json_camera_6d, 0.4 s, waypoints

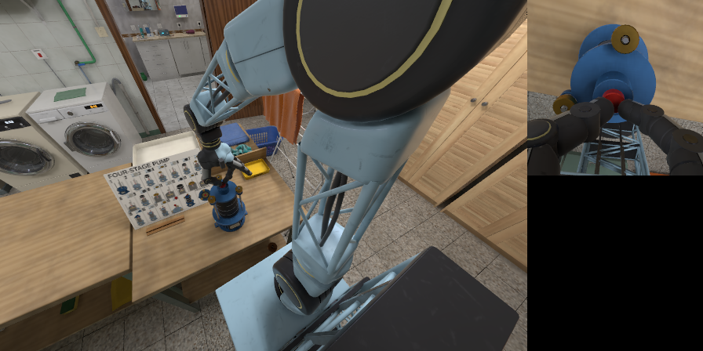R -166 20 698, 1 68 73, 81 -43 39, 3, tips 0 -14 174, 30 110 168, 0 13 177, -30 110 168. Base. Camera 1631, 0 -68 -73
{"arm": {"position": [-0.166, 0.020, 0.698], "rotation": [-0.581, -0.592, 0.559, 0.814, -0.430, 0.390], "gripper": 0.003, "thumb": [0.000, -0.014, 0.174], "index": [0.030, 0.110, 0.168], "middle": [0.000, 0.013, 0.177], "ring": [-0.030, 0.110, 0.168]}, "base": [0.000, 0.000, 0.000]}

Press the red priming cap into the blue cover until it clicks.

{"arm": {"position": [-0.167, 0.008, 0.683], "rotation": [-0.581, -0.590, 0.560, 0.814, -0.428, 0.393], "gripper": 0.000, "thumb": [0.000, -0.007, 0.170], "index": [0.030, 0.107, 0.170], "middle": [0.000, -0.005, 0.169], "ring": [-0.030, 0.107, 0.170]}, "base": [0.000, 0.000, 0.000]}
